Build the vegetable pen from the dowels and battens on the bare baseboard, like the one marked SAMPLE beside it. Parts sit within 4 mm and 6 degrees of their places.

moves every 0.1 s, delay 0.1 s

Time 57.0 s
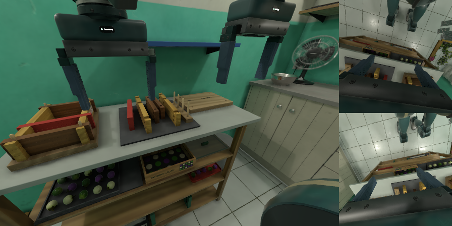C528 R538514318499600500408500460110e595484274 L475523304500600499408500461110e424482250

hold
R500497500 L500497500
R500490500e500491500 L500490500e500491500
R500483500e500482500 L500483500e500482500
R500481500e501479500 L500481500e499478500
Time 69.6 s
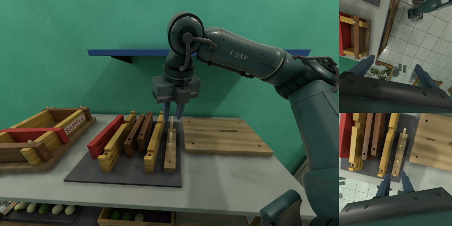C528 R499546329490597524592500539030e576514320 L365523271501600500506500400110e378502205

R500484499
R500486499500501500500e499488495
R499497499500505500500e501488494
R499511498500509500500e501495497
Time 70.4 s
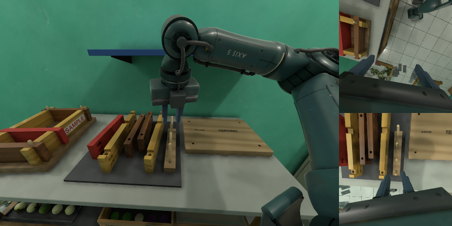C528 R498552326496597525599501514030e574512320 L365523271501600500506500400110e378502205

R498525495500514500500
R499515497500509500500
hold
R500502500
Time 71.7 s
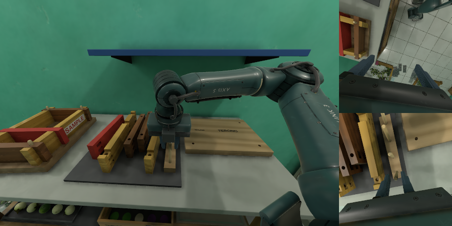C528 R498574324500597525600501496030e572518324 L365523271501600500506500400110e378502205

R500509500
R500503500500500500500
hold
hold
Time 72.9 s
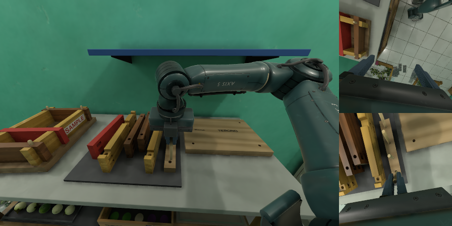C528 R501564325500597525600501494009e576515321 L365523271501600500506500400110e379502205

R543497509500508500500
R553500512500510500500
R559501514500511499500
R561501514500511499500e547522470
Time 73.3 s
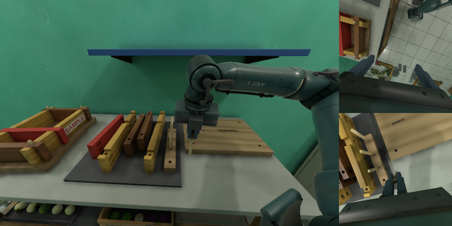C528 R523564330504597525598501480009e595523313 L365523271501600500506500400110e378502205

R561501514500511500500e544523466
R561501514500511500500
R562501514500512499500
R561501514500512499500
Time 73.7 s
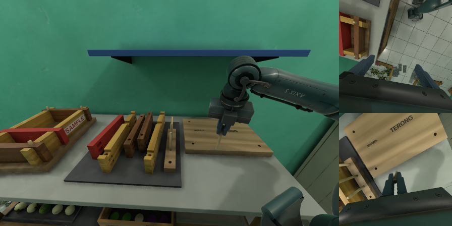C528 R550564337508597524593502463009e613535298 L365523271501600500506500400110e378502205

R561501514500511499500
R561500514500511499500
R560500514500511500500
R557501514500511500500
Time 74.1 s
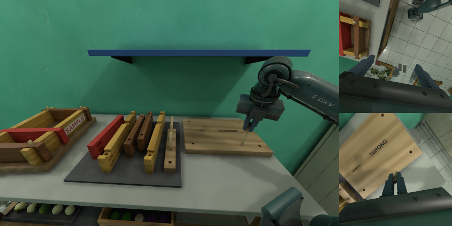C528 R577565343512597522586501448009e620544285 L365523271501600500506500400110e378502205

R547502512500509499500
R535503509500507499500e502509491
R521507506e502508494
R510510503e502506494
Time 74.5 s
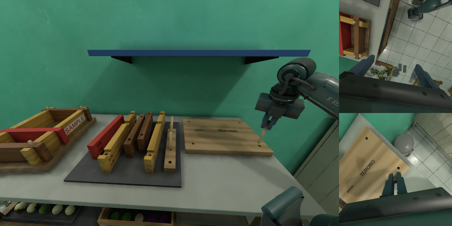C528 R593567346514597520580501440009e622548280 L365523271501600500506500400110e378502205

R503507501501501499500
hold
R499500500500500500500
R500500500
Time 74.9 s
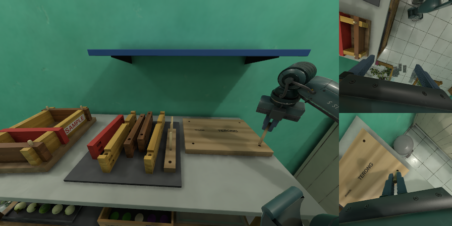C528 R594568347515597521579501439009e623549279 L365523271501600500506500400110e378502205

hold
hold
R501502501500500499500
R502504501
R502505501
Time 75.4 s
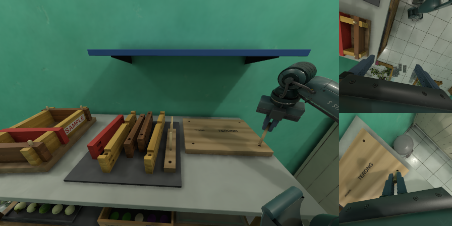C528 R594569347516597521579500439009e623549279 L365523271501600500506500400110e378502205

R501507500
R500510500
R500512500
R500514500
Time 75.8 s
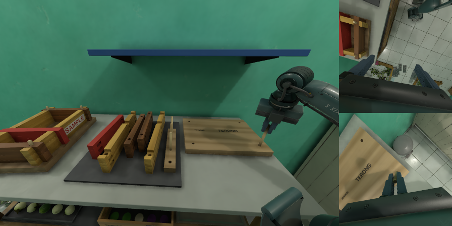C528 R594572347516597521579500439009e623550277 L365523271501600500506500400110e378502205

R499515500
R500513500
R500515500
R500516500
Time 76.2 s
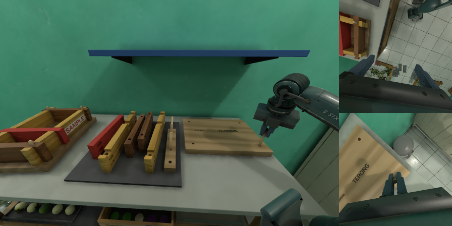C528 R595575347517596522579500439009e624550277 L365523271501600500506500400110e379503206

hold
hold
hold
R500507501499500501500
R500501501500500500520
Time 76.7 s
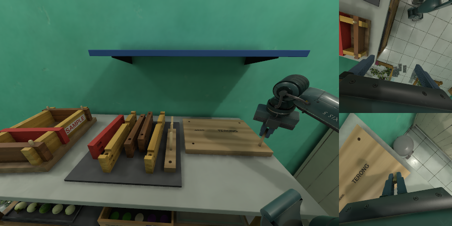C528 R595576347517596522579500439009e624550276 L365523271501600500506500400110e379503205

R500499501
hold
hold
hold
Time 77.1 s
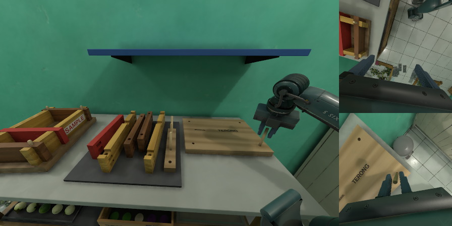C528 R594576347517596522579500439029e623550276 L365523271501600500506500400110e378502205

hold
R500499500
R500494500
R500486500
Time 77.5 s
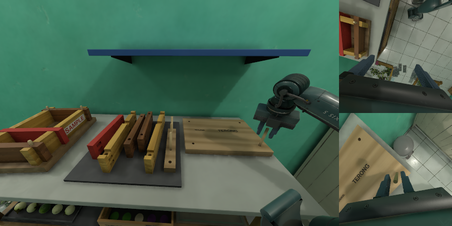C528 R594575347517596522579500439029e623550276 L365523271501600500506500400110e378502205

R499475500
R497469500
R489474503501500499500
R478483506503500498500
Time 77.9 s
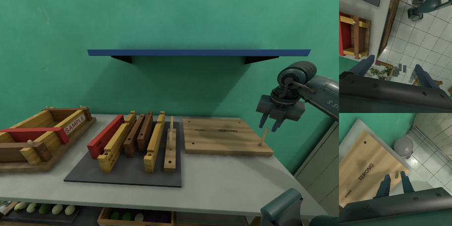C528 R592563348517596523579500439029e622546281 L365523271501600500506500400110e378502205

R464492510504500496500
R452497513505500495500
R445499515506500495500
R442499515507500495500e474472537
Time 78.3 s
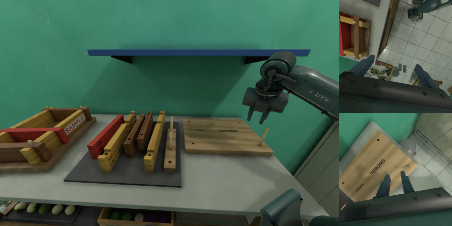C528 R576561352523593529579500439029e615538294 L365523271501600500506500400110e378502205

R441499515507500495500
R442498515507500495500
R441500516507500495500
R441499516507500495500e451474534
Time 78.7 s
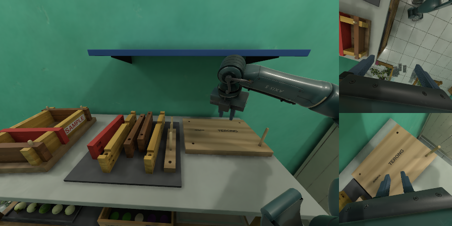C528 R546561359531586540579500439029e599526311 L365523271501600500506500400110e378502205

R440499515507500496500e446465526
R441498515507500496500e442467521
R442497515507499495500e438472516
R443498515506499495500e437479512
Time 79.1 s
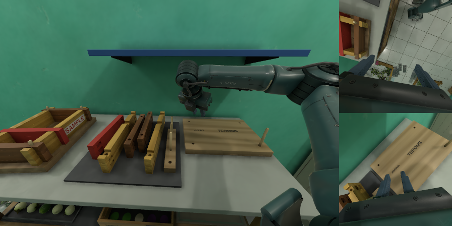C528 R523560365536580547579500439029e573513321 L365523271501600500506500400110e378503205

R451498513506500496500e445488508
R462500510505500497500
R476502507503499498500
R488504503
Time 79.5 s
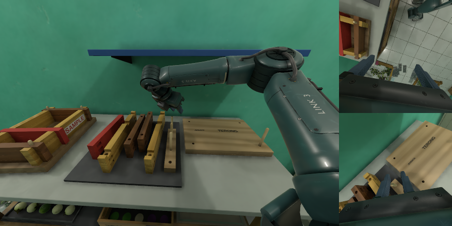C528 R504560370541574553579500439029e553510324 L365523271501600500506500400110e378502205

R496503501
hold
hold
R500506501
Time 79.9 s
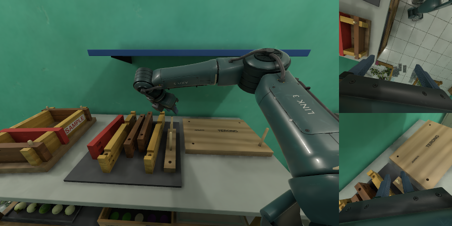C528 R502561370541574554580500439029e552511324 L365523271501600500506500400110e378502205

R500514501501500500500
R500523501
R500528501
R500525500
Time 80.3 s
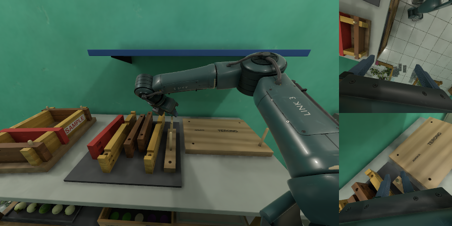C528 R502568371541573554580500439029e552515326 L365523271501600500506500400110e378502205

R500517500500500500471
R500509500
hold
hold
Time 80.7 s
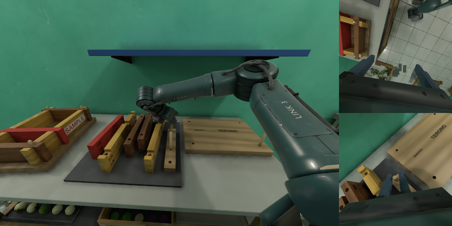C528 R502575371541573554580500439011e551517327 L365523271501600500506500400110e378502205

hold
hold
R500498500
R500493500
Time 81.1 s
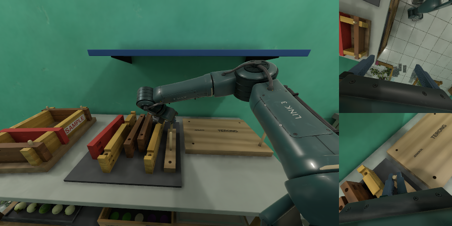C528 R502575371541573554580500439009e551517327 L365523271501600500506500400110e378502205

R501486500
R502478500
R505474501
R516480503
